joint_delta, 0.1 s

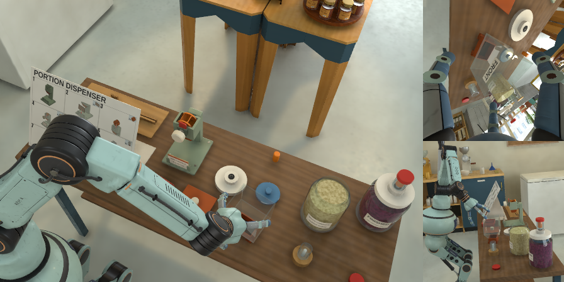R joints 73 29 102 64 46 -108, 275 -502 169, 58 -10 -81, 80 -14 59, 142, tips 0 -81 147, 70 40 147, -70 40 146. Torso joints 210. Base. Camera -179 -622 1203, 53 24 -82, 44 -90 2

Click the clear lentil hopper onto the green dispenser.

R487511498520480490500t500500500i500500500m500500500 B500500500
